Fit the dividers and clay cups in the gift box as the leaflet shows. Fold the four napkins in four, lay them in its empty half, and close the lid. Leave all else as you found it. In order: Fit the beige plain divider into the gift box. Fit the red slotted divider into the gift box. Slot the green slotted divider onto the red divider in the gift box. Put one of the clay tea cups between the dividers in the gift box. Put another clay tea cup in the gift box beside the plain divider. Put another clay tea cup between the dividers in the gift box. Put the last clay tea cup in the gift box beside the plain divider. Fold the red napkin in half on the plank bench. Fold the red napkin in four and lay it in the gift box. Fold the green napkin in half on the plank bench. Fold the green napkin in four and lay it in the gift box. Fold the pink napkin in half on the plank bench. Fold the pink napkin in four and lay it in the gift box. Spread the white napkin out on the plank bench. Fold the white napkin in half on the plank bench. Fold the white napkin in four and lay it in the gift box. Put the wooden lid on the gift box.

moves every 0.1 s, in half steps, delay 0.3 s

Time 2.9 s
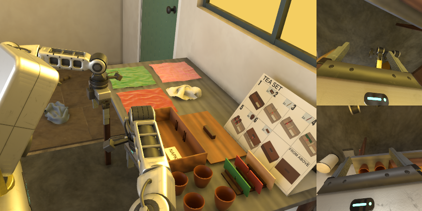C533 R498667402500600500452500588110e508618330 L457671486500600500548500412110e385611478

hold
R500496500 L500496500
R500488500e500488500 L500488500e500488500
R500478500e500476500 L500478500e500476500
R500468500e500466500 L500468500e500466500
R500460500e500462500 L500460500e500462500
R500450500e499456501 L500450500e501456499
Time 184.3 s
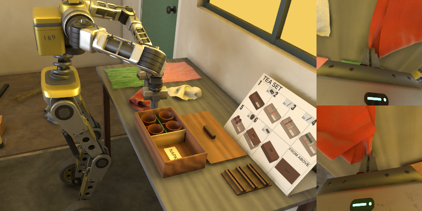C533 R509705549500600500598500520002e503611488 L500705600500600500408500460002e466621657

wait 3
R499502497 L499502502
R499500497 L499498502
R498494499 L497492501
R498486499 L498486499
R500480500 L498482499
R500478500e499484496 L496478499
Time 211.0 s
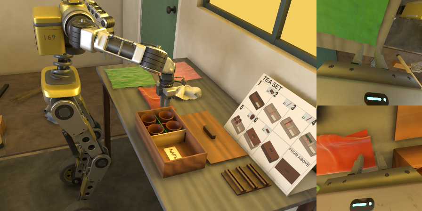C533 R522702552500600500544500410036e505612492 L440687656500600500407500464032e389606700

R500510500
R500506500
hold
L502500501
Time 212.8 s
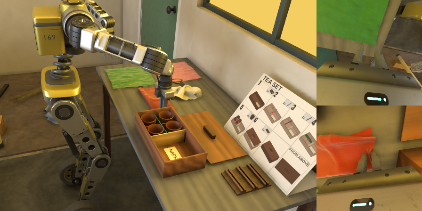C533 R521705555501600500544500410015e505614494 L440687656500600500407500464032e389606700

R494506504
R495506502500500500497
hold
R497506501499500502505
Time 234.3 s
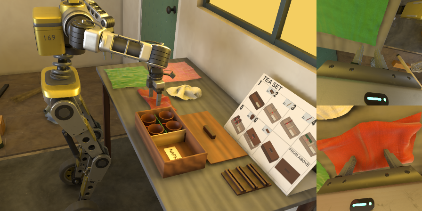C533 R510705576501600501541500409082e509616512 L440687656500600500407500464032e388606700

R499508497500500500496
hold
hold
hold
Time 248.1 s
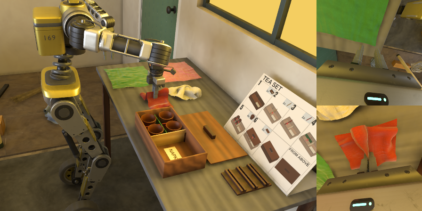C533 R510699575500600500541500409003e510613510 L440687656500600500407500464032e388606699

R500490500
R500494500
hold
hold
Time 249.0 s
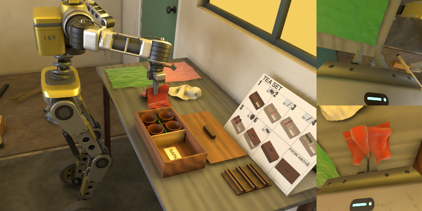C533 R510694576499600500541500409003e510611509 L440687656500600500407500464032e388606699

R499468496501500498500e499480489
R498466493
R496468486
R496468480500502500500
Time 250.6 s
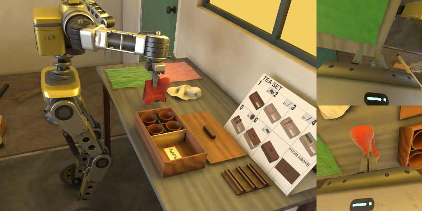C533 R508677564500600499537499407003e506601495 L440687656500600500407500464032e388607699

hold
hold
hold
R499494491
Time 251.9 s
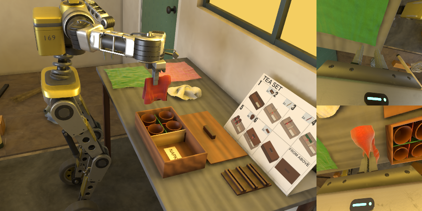C533 R508666549500600501537501407003e497597478 L440687656500600500407500464032e388607699

R522496406
R524498405
R525498403
R524500405
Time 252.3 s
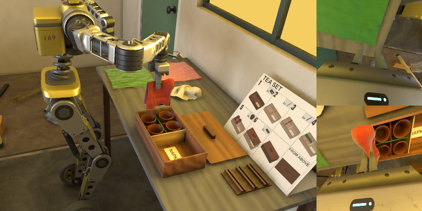C533 R512662530500600501537501407003e484599463 L440687656500600500407500464032e388607699

R525500403
R524498405
R524500405
R528500408
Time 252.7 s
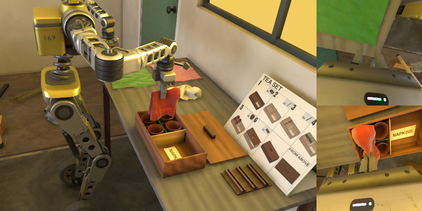C533 R518661506500600501537501407003e467604453 L440687656500600500407500464032e388607699

R529502411
R528506412
R530508413
R531508416
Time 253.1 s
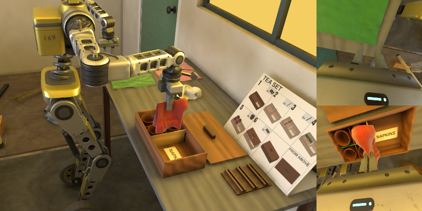C533 R523661487500600501537501407003e461605450 L440687656500600500407500464032e388607699

R533508418
R532510420
R529512423
R527518429
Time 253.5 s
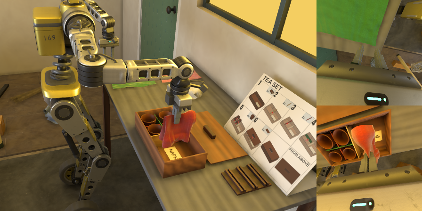C533 R529663468500600501537501407003e459605450 L440687656500600500407500464032e388607699

R523526440
R519534452
R514540467
R509544480
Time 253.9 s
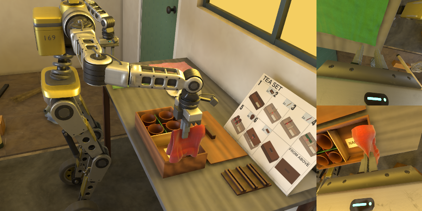C533 R535666451500600501537501407003e464604451 L440687656500600500407500464032e388607699

R502540494
R497534508
R490526522
R487522531
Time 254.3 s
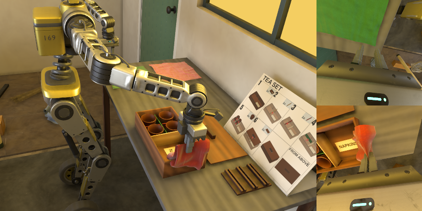C533 R539674443500600500537500407003e469605454 L440687656500600500407500464032e388607699

R486520535
R485520537
R487520538
R486522535
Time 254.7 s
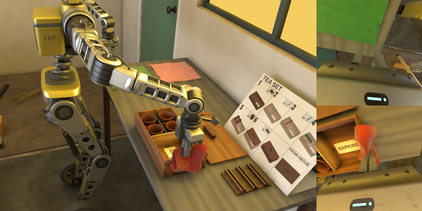C533 R537680447500600500537500407003e468605453 L440687656500600500407500464032e388607699

R486524533
R487526531
R488528530
R491528526
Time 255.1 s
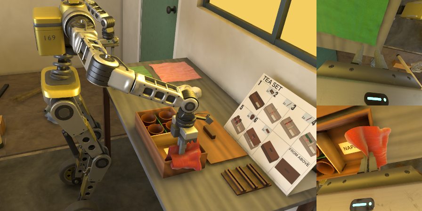C533 R534685455500600500537500407003e466605452 L440687656500600500407500464032e388607699

R491526526
R491524526
R489520526
R490518524
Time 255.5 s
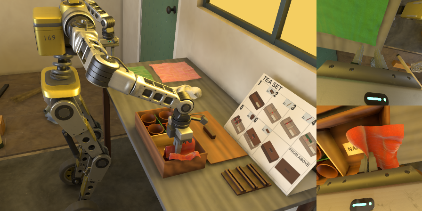C533 R531691462500600500537500407003e466606453 L440687656500600500407500464032e388607699

R490514522
R493510521
R495508513
R497506509
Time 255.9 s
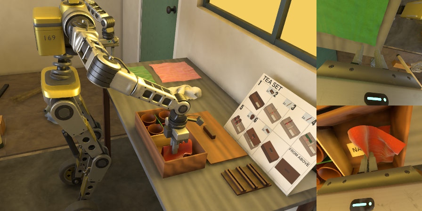C533 R529696467500600500537500407003e467606453 L440687656500600500407500464032e388607699

hold
hold
hold
hold
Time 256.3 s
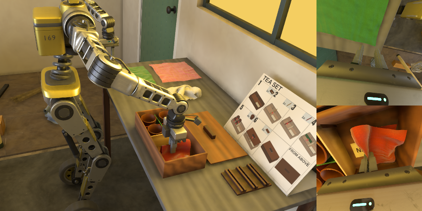C533 R528698471500600500537500407003e468607453 L440687656500600500407500464032e388607699

hold
R501498498
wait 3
R500502500
R497504501
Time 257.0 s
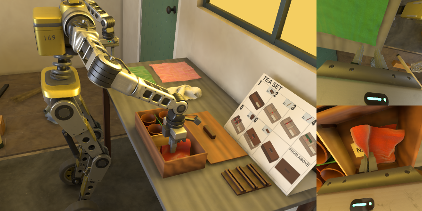C533 R528698471500600500537500407003e468607453 L440687656500600500407500464032e388607699

R497506503
R496508505
R497508508
R497506508
R499506504
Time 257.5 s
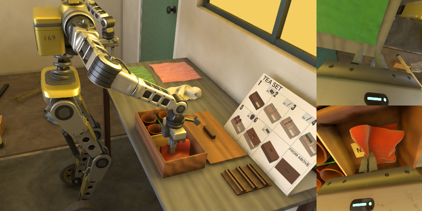C533 R528698471500600500537500407003e468607453 L440687656500600500407500464032e388607699

R497504501
R499502502
hold
R500500500
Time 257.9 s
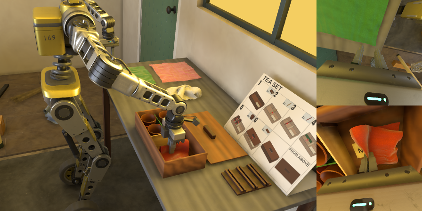C533 R527700472500600500537500407003e468607454 L440687656500600500407500464032e388607699

hold
R500500500500500500510
R499500504500500500507
R497500508500500500505
R497500509
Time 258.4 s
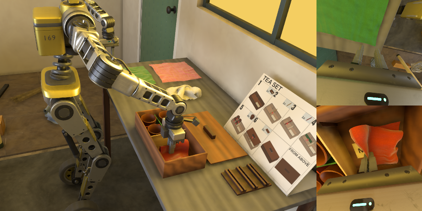C533 R527700472500600500537500407004e468607454 L440687656500600500407500464032e388607699

R497500508500500500508
R497500508
R495500509500500500508
R495500509
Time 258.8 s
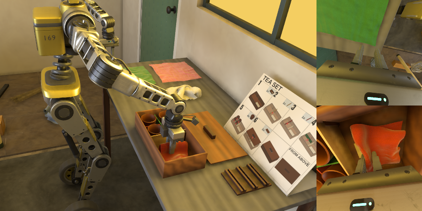C533 R526700474500600500537500407026e468607454 L440687656500600500407500464032e388607699

R497500508
hold
R499500502
hold
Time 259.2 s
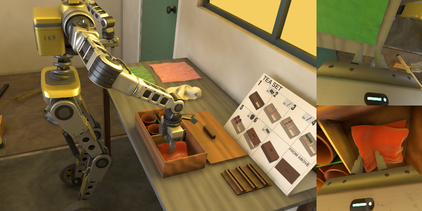C533 R525700476500600500537500407034e468607454 L440687656500600500407500464032e388607699

hold
R499500502
R499498504
R497494509
R496490511
R496484511
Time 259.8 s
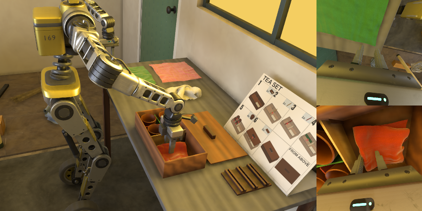C533 R525700476500600500537500407034e468607454 L440687656500600500407500464032e388607699

R496476511
R497468509
R498462506
R499454504
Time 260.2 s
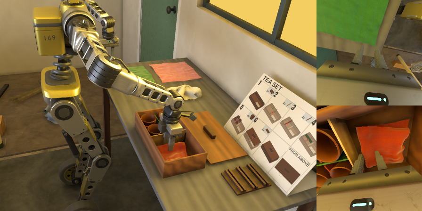C533 R525698478500600500537500407034e467607453 L440687656500600500407500464032e388607699

R499450502
R500452500
R500458500
R500470500
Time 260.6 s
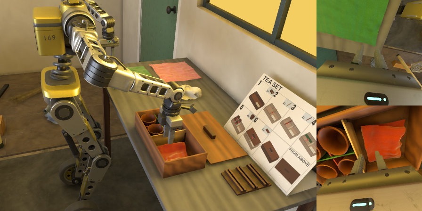C533 R524689480500600500537500407034e464605452 L440687656500600500407500464032e388607699

R500482500
R499492502
hold
R500500500
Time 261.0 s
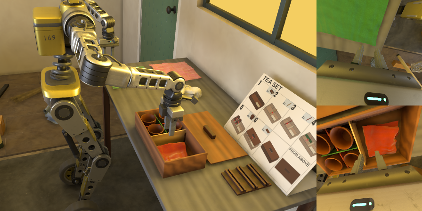C533 R524680480500600500537500407034e461605450 L440687656500600500407500464032e388607699

hold
R499500502
R499496510500498500500 L502500501
R497492522500494500500 L506500502
R494488542500488500500 L509500503
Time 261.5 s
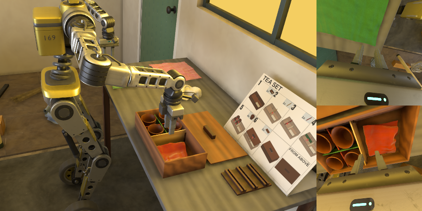C533 R524679480500600500537500407034e461604450 L440687656500600500407500464032e388607699

R490482560500482500500 L513500505500502500500
R487478576500478500500 L515500505
R486478584500474500500 L519500507500502500500
R487484587499472502500 L523500508
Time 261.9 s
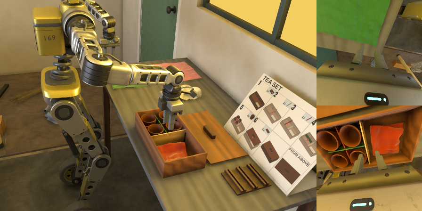C533 R523677487500600500543500410034e462605451 L442687657500600500407500464032e389607700

R488490585501472503500 L525500508
R488500583502470501500 L526502509
R489506581500470500500e553500531 L528502510
R491510581500470500500e557498537 L528502510
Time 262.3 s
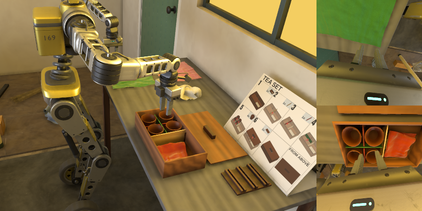C533 R520673505500600500560500420034e469605454 L446687658500600500406500465032e393606700

R493512580502470501500e556500540 L528504512
R492512580502470501500 L530504512
R492510580500472500500 L530502510
R492512580500472500500 L530502510
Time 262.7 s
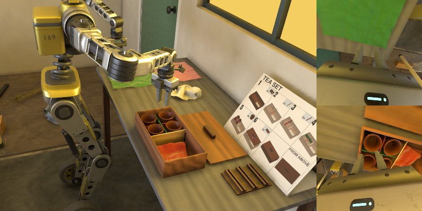C533 R518675523500600500577500436034e481605461 L452687660500600500406500465032e398606700

R492512580500470500500 L528504510
R492512580502470501500 L530504512
R492512580502470501500 L530502512
R492512580501470498500 L530502510
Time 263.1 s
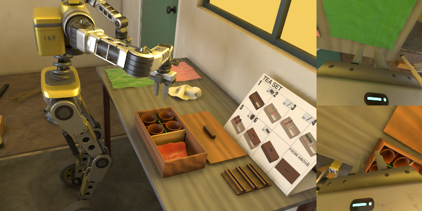C533 R516677541499600500589500454034e493607472 L459688663500600500406500465032e403606700

R492512580501470498500 L530504510
R492512580500470500500e531504574 L528504510e528494499
R492512580502470501500 L528502510
R492510580502470501500 L530502512
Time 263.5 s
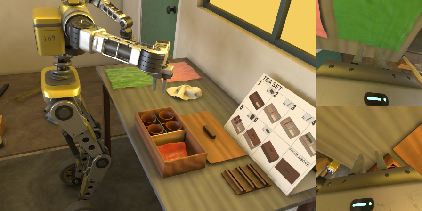C533 R514680558500600500597500476034e502610487 L466689665500600500406500465032e408607700

R492512580500470500500 L530502512
R493512580501470498500 L530502510
R492512580503470499500 L530504510
R492512580502472501500 L530504510
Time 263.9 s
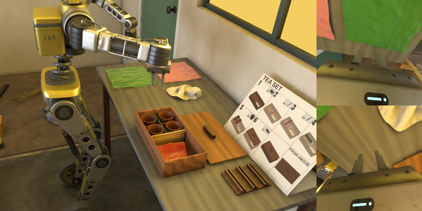C533 R512683578499600500600501502034e509612508 L473689668500600500406500465032e414606699

R492512580500472500500 L528504512
R491516575500476500500 L526508511
R491522569500482500500 L523512508
R491528563501488498500 L518516504
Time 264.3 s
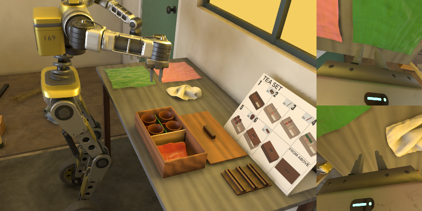C533 R510685596499600500597501524034e510615525 L479690670500600500406500465032e419607698

R493532557503492499500 L515522505
R492534552 L513526506
R491538550500500500500 L509526505
R493536544 L508526503
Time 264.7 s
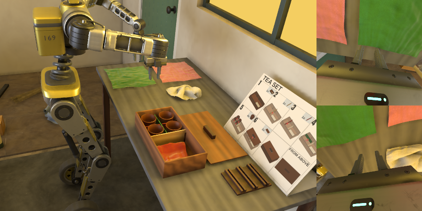C533 R508691610500600500594500534034e507619540 L484694672500600500406500465032e423608697

R495534534 L506526502
R497530522 L506526502
R497526514 L504524501
R500522506 L502522501
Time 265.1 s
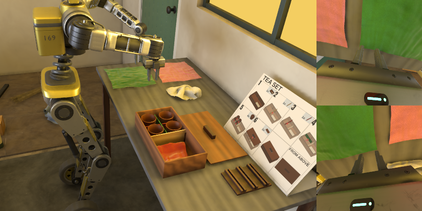C533 R506699620499600500594501534034e502624551 L485700673500600500406500465032e426611696

R500518500 L500518500
R500512500 L500512500
R500508500 L500506500
L500504500
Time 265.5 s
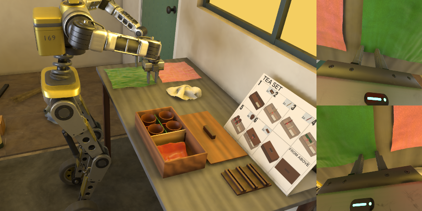C533 R506704621499600500594501534034e500626553 L486704673500600500406500465032e427613695

R500502500
R500502500500500500497
hold
hold
hold
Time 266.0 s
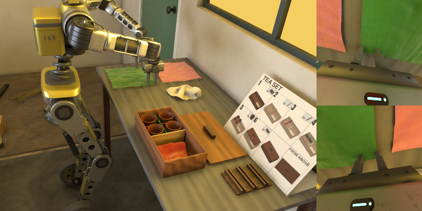C533 R506705621500600500594500534034e499627553 L486705673500600500406500465032e427614695

hold
R497502497500500500496 L496504499500500500495
R495502496500500500490 L492504497500500500490e504494499
R494502498500500500496 L492504497e504494499
R494502500500500500497 L492504497500500500497e497498501
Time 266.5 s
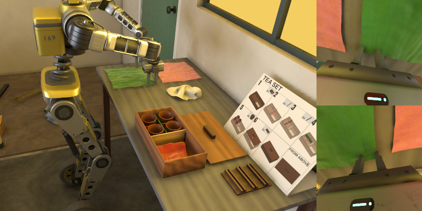C533 R506705621500600500594500534027e500627553 L486705673500600500406500465027e427614695

R494502498 L492504499e497500501
R496502499500500500493 L492504499499500502497e500502500
R496502499 L492504499e496504501
R496502499500500500497 L494504500500500500495
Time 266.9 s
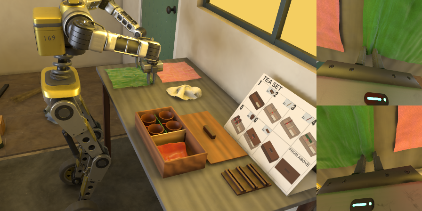C533 R505705621500600500594500534018e500627552 L485705672501600500406501465019e427613695

R494502498 L492504497
R496502499499500502497 L492504497502500501497
R496502499 L492504499
R496502499 L494504500499500502503
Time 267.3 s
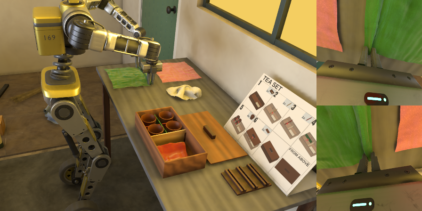C533 R504705621500600501594500534011e500627552 L484705672501600500406501465011e426613695

hold
hold
hold
R501502498500500500497 L497504501500500500497
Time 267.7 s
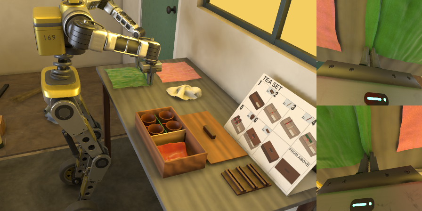C533 R503705620499600500594501534007e500627552 L483705672500600500406500465007e426613695

hold
R500502500500500500505 L496504499500500500505
hold
R500502500498500499495 L497504501499500502495
R503502499 L498504499
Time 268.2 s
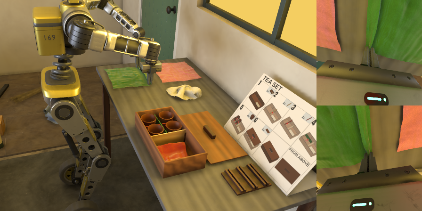C533 R503705620499600501594501534003e500627552 L483705672501600500406501466002e426613695

R502502501 L498504499
hold
R501502498
hold
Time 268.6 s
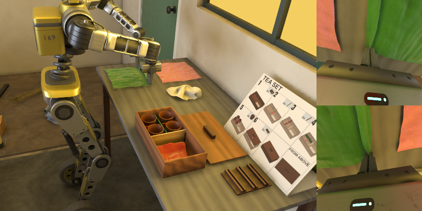C533 R503705620499600500594501535002e500627552 L483705672500600500406500465002e426613695

hold
R502502501
R502502501500502500500
hold
hold
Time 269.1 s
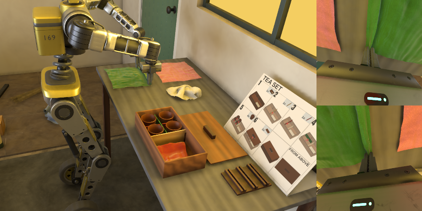C533 R503705620500600500594500534002e500627552 L483705672500600500406500466002e426613695

R500496500 L496498501
R496490499 L494492498
R492480497501498498500 L491480497
R487470495 L487470495
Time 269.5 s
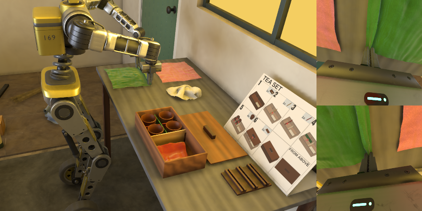C533 R503705620499600500594501534002e500627552 L483705672500600500406500466002e426613695

R481464493 L481464493
R475462492 L477462492499498502500
R472464490 L472464490
R468468489 L468468489
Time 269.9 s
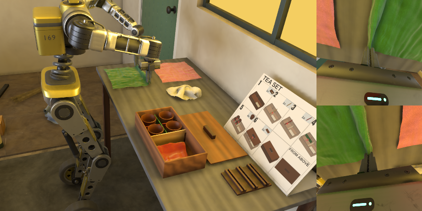C533 R500699619500600500594500535002e502624550 L480699671500600500406500466002e422610697

R465472486 L464474488
R463474485 L462476487
R458482486 L461480484
R457486485 L458486486
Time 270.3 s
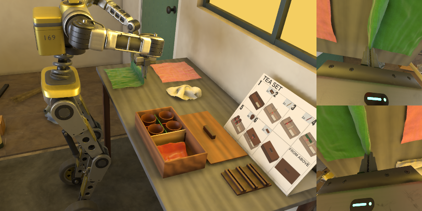C533 R494692617501600500594499535002e504621548 L474693669500600500406500465002e417608699

R457492485 L458492486
R457498485 L458498486
R455504482 L457504483
R455508484 L457508483
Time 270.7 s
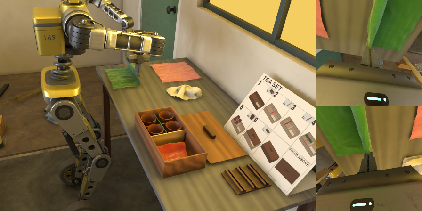C533 R485688614500600500594499535002e505619546 L465689665500600500406500465002e409607700

R457514485 L457514485
R458518486 L458518486
R462524487 L462524487e487500500
R464528488e493516508 L466528488
